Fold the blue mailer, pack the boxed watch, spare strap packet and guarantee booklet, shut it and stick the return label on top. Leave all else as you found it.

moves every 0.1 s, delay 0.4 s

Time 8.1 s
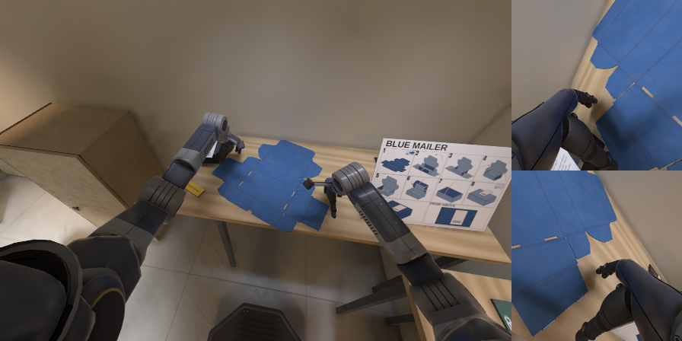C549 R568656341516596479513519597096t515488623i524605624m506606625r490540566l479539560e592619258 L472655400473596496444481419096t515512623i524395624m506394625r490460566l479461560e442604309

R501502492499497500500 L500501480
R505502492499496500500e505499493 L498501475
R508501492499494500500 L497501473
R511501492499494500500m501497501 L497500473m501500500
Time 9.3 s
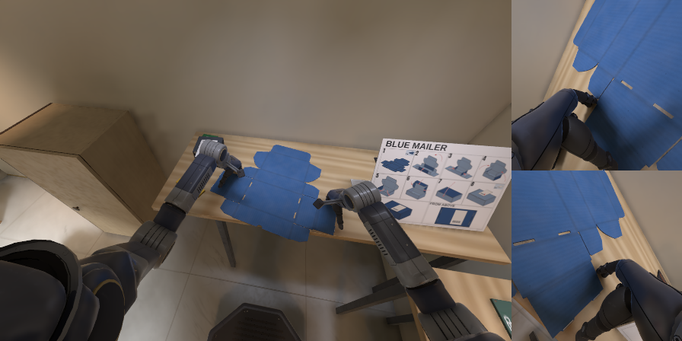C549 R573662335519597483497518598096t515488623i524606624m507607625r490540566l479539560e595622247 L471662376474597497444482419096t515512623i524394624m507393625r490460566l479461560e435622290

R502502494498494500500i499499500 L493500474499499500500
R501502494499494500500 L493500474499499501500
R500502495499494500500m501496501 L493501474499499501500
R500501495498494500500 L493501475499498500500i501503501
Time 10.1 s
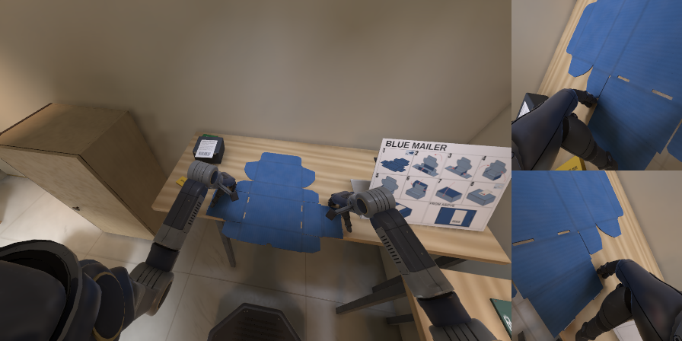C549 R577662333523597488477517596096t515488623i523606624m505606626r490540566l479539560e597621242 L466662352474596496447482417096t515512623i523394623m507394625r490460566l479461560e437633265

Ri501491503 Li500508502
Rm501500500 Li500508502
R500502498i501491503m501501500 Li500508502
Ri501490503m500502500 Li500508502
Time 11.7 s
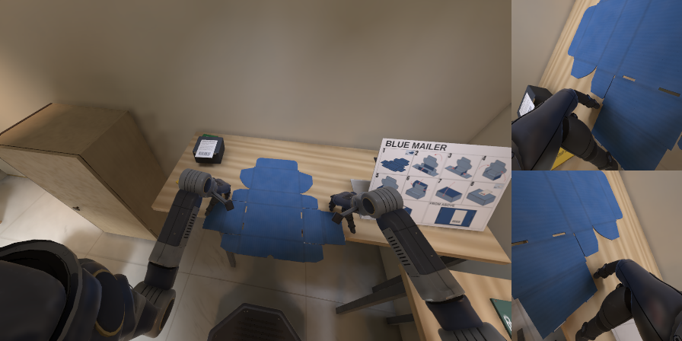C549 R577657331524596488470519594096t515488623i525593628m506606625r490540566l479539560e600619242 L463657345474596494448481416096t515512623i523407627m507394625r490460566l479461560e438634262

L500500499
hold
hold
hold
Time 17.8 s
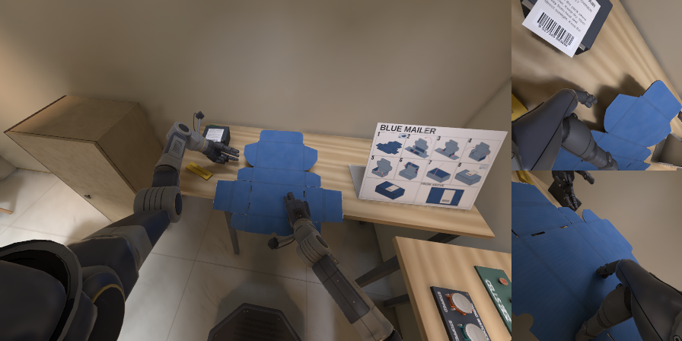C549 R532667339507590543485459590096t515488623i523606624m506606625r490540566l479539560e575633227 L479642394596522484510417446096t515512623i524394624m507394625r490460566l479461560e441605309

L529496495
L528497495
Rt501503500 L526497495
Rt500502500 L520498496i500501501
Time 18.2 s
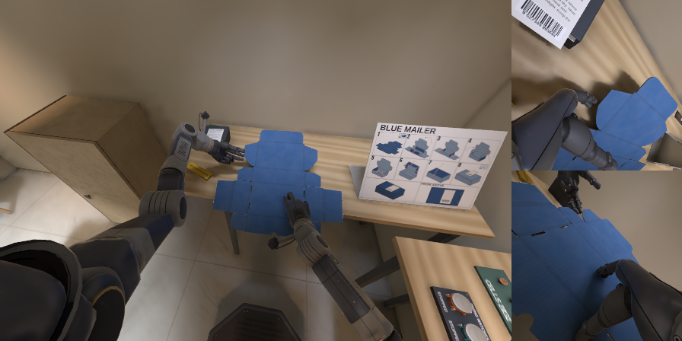C549 R533667339507590543485459590096t515488623i523606624m506607625r490540566l479539560e575633227 L486642393596523484510417446096t515512623i524394624m507394625r490460566l479461560e444607308

Rt499500499m502500501 L513498498
Rt498497498m502499501 Li500502501
Rt497495498m503498501 L502499499i500503501
Rm503497501
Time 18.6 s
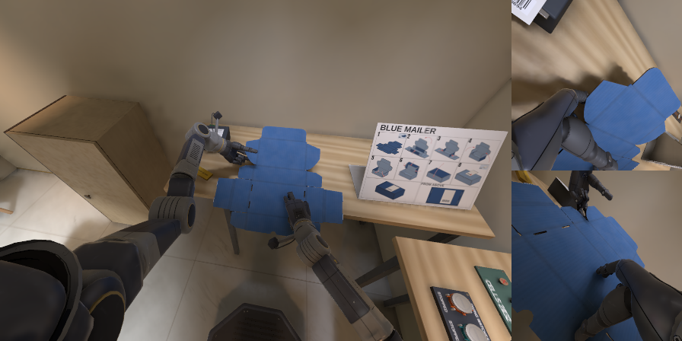C549 R533667339507590543485458590096t517489623i523606624m505609625r490540566l479539560e575633227 L499640391596523484511417446096t515512623i524393624m507394625r490460566l479461560e450611305

Rt497496499m503496501
hold
R501505499495500500500m503495501 L500497497502501499500
R501504499492500500500t498500500m503495502 L499495494505502499500
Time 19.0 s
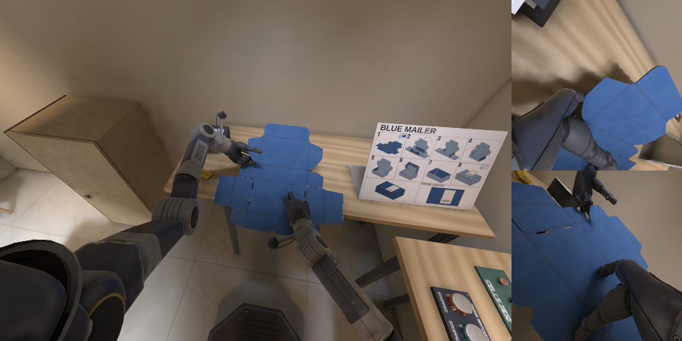C549 R533667339507590543485458589096t516487621i523606624m505609625r490540566l479539560e575633227 L502640390596523484510417446096t515512623i524395624m507394625r490460566l479461560e450611305

R501503500489499500500m503494502 L498494492507503499500
R502503500487499501500t499501500 L498493492508504498500i500500499
R502504499485499501500m502494502 L497494492509504498500i500501500
R501504499484500501500 L497495491509504498500
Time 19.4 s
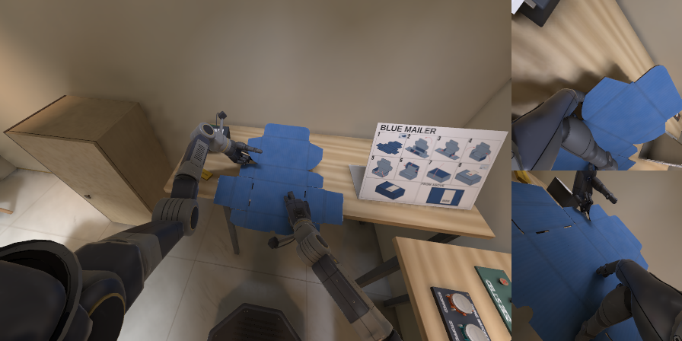C549 R533667339506591541486460591096t515484621i523606624m506609624r490540566l479539560e574634227 L501639390596522483509418444096t515512623i524395624m507394625r490460566l479461560e450613303

R500504498484500502500t501503502m501494502 L498497490509504498500i500507502
R501504499484499502500m501493502 L498498490509504498500i500508503e495509489
R501505499483499502500 L498498488509504498500i500510503
R500504499484500502500t501501501m501491503 L497497485510505497500i501510503
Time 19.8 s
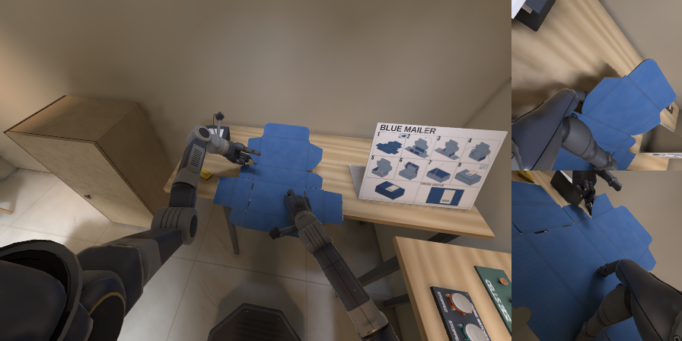C549 R533666340505596526486475596096t514484621i523606624m507608625r490540566l479539560e570635233 L500637386596522481504425434096t515512623i523393623m507393625r490460566l479461560e449617299

R500505498486500501500 L496495480512506496500i501508502
R500505498489499501500m500491503 L494493475514507496500i501507502
R500505497492499500500 L494494472515508496500
R500507496494500500500m500492502 L494495472515508495500i500505501
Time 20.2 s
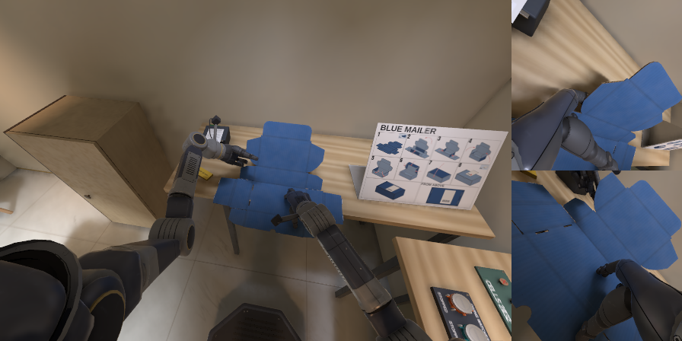C549 R533665340502600508487492599096t515487623i523606624m507609624r490540566l479539560e578631246 L499637381595522478497435424096t515512623i523397625m507394625r490460566l479461560e447622293

Rm499492502 L493498471515508495500
L493501470515507495500i500503500
L494504470514507495500i500504501
L494506471513506495500i500505501
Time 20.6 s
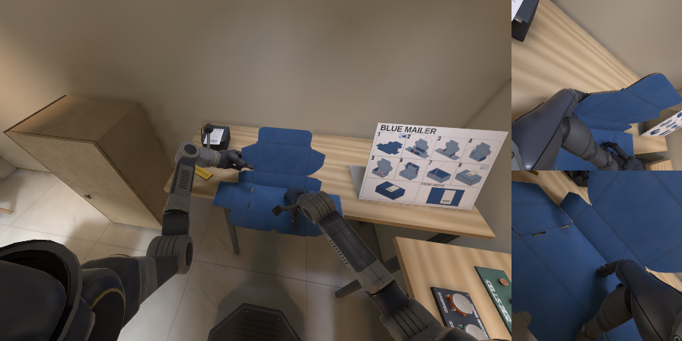C549 R533664340501600500486500599096t516488623i523606624m507607626r490540566l479539560e580629250 L496634370594521473485453413096t515512623i524401626m507394625r490460566l479461560e447628283

L494508473511505496500
Rm498493502 L495511474510505496500i500504501
L495512477510504496500i499503501
Rm498493501 L496511480508504497500
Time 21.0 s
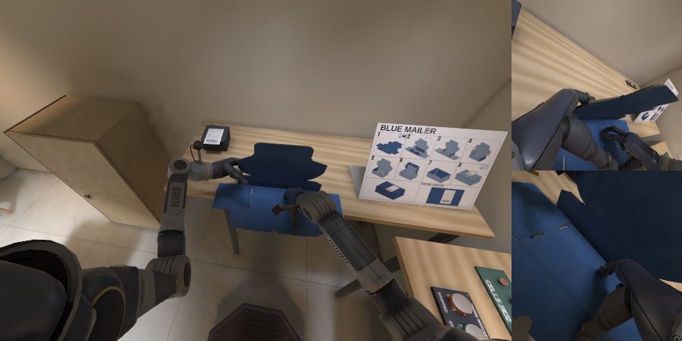C549 R533664340500600500486500599096t515488623i523606624m507606625r490540566l479539560e580629251 L493635357592521468473475407096t515512623i524402626m507394625r490460566l479461560e447633271

L497510484506503497500i499500500
L498509488505502498500i500498499
L499506492i500498499m499503501
L500503496500501500500m498505502
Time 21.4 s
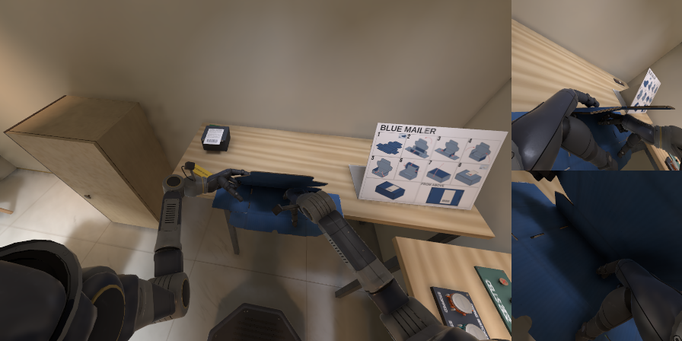C549 R533664340500600500486500599096t515488623i523606624m507606625r490540566l479539560e580629251 L490640347591521465466492406096t515512623i523404627m507393625r490460566l479461560e448635263

Li498503501m497507502
L501502499i498505501m497509502
Rm498493503 Lm497510502
Li498504501m497510502
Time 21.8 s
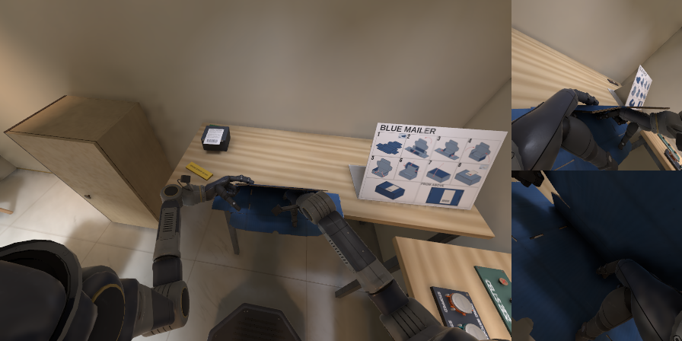C549 R532664340500600500486500599096t515488623i523606624m507606625r490540566l479539560e580629251 L489642343591521465464500407096t515512623i524399625m508388624r490460566l479461560e448635261

Li498505501m497510502
Lm497511502
R503507498 Li498504501m497512502
Li499504501
L501501500497500501500i499504501m498511502
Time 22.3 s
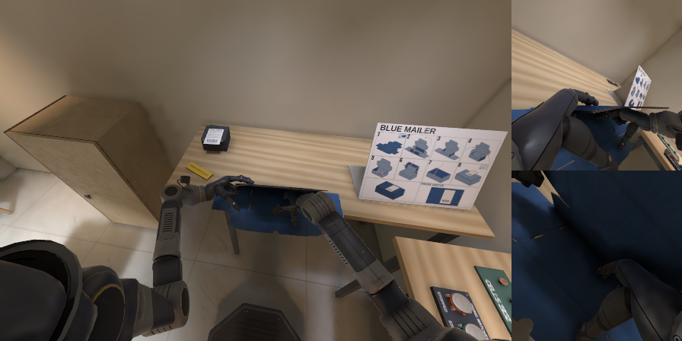C549 R532664340500600501486499599096t515488623i523606624m506606625r490540566l479539560e580629250 L489642343591521465464500407096t515512623i523400626m507390625r490460566l479461560e448635261

L502499503495500502500i499503501m498511502
L504493511492499503500i499502500m498511501
Rm498494502 L506488520489497504500i499499500
L506486526488496505500i501492498
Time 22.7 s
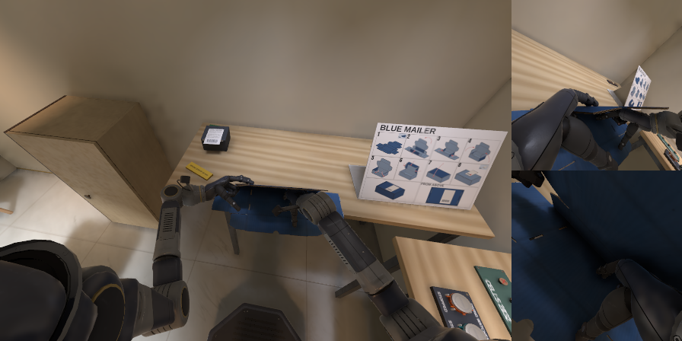C549 R532664340500600501486499599096t515488623i523606624m506606625r490540566l479539560e580629250 L489642343591521465464500407096t515512623i523402626m506392625r490460566l479461560e448635262

L506487527488495505500i502490497m499502500
L507490527488495505500m499500500
Rm498495501 L507493527488495505500i501496499m499498500
Rm498496501 L507496526488495504500m500497500r500500501
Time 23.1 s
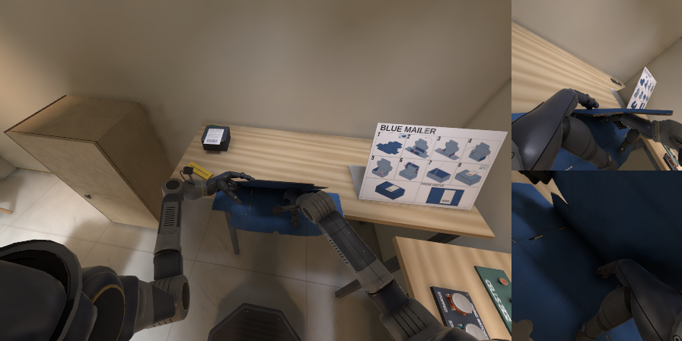C549 R533664340500600500486500599096t515488623i523606624m506605626r490540566l479539560e580629251 L491638350592520465467488406096t515512623i522403627m505400626r490460566l479461560e448634268

L508498526487494504500m500496500
L508500525487493505500m501496500
L507501523487493505500m501497500
Rm498496502 L505500518490495503500m501498499
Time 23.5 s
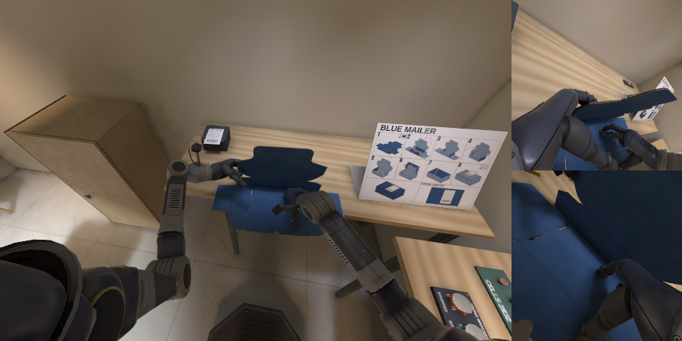C549 R533664340500600500486500599096t515488623i523606624m506605625r490540566l479539560e580629251 L494634362593520468476468408096t515512623i524394624m505399626r490460566l479461560e447630279

L504500513493496502500
Rm498497502
L501499502r500500499
Lm500499500
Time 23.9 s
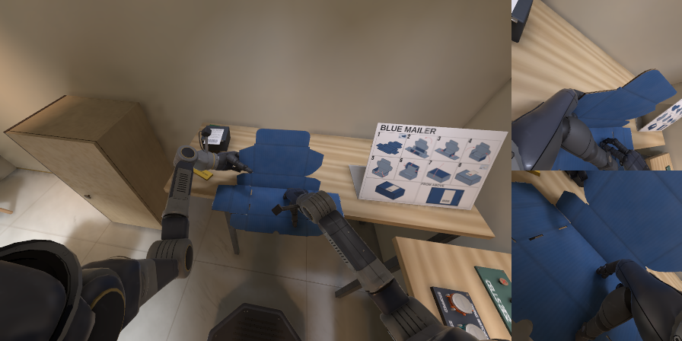C549 R532664340500600500486500599096t515488623i523606624m506606625r490540566l479539560e580629251 L497634373594521473487449415096t515512623i524394624m506395626r490460567l479461560e447626287

Lr500499500
Lr500499500
hold
L501500499
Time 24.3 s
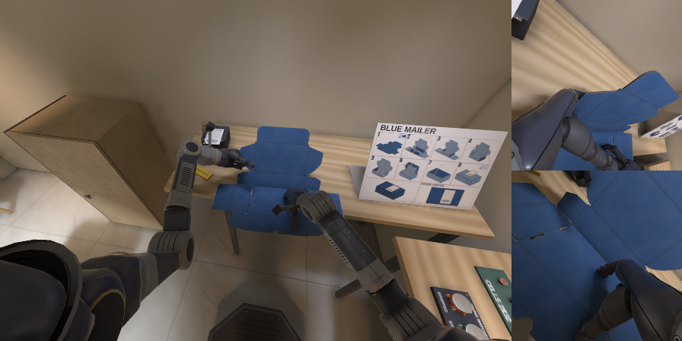C549 R533664340500600500486500599096t515488623i523606624m506606625r490540566l479539560e580629251 L497634376595520475490445417096t515512623i524394624m506394625r490460566l479461560e448625289

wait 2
R503495496498499500500 L496500500500500501500r500500501
R505484496499497500500t500501500i500499500m499497501 L489500501499500501500
R505483500500491500500m501500499 L477499502499499500500
R505490503500486500500m502502499 L466500503
R505496505500483500500m501502499 L459501504500500501500
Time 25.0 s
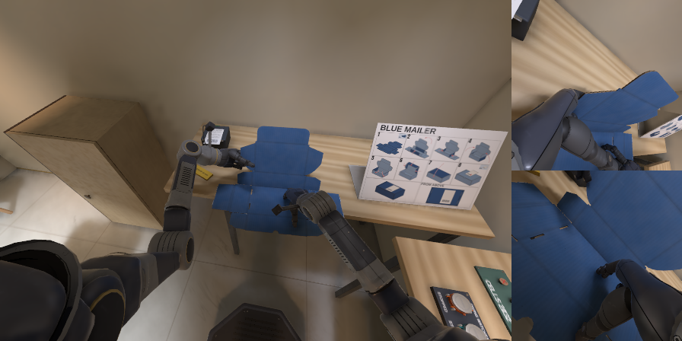C549 R533663339500600500485500599096t515488623i523606624m505605626r490540566l479539560e580629250 L497635375594521475490445417096t515512623i524394624m506394625r490460566l479461560e447625289

R505499506500483500500m500500499 L458502504500501502500t500499500m500501500
R506500506500483500500 L466504503503503503500t500495502i500503501m500503501r500500499l500500499
R506500506500482500500t500501501i500499501m500499500e517486513 L478506501506506505500t500497501m500504500l500501500
R506500506500482500500e516485514 L488507500509509507500t500493502i500503501m500504500l500500499
